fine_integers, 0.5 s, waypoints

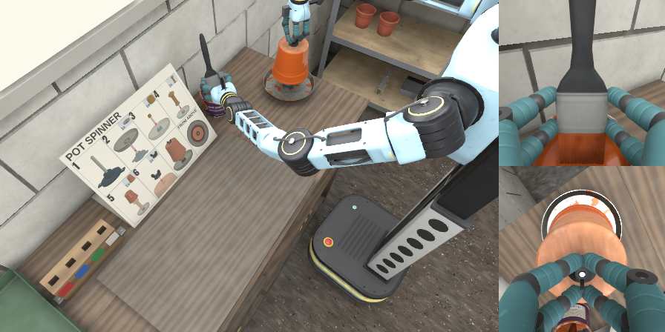R 591 -60 234, -1 0 -100, -91 42 1, 0, tips 18 -6 131, 19 8 131, -19 7 130, -19 -7 130. L 745 194 122, 90 -36 -25, -37 -93 0, 44, tips 19 30 131, 19 -30 131, -19 -30 130, -19 30 131. Base. Camera 83 757 935, 35 -40 -85, -76 -65 -1
59114,-6001,23379,16948,-26360,-45,0,1831,-607,13067,1857,778,13074,-1857,706,12992,-1857,-689,13040,74460,19356,12220,22666,-4375,17641,4424,1857,3020,13076,1857,-3024,13082,-1857,-3017,13045,-1857,3031,13051,0,0,0

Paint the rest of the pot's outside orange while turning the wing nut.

59060,-5994,23416,888,-31358,-43,0,1834,1445,11879,1857,-2678,10584,-1857,-2384,10794,-1857,2500,10848,75690,18917,17592,22658,-4372,17648,2933,1865,697,12385,1857,704,11417,-1857,556,11679,-1857,-648,11488,2,-9,-2
